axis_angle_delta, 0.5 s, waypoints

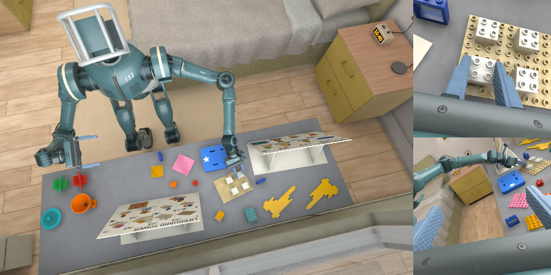R 415 -139 301, 1 99 -11, 95 -4 -30, 110. L 607 495 35, 71 16 -68, 22 -98 0, 30. Base. Camera 827 287 1256, -36 6 -93, 21 98 -2

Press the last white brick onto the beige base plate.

right position: 0.0 0.0 0.0
left position: -0.1 0.0 -1.5; rotation: 0.01 1.00 0.00 1.1; gripper: 1.8
base: 0.0 0.0 0.0
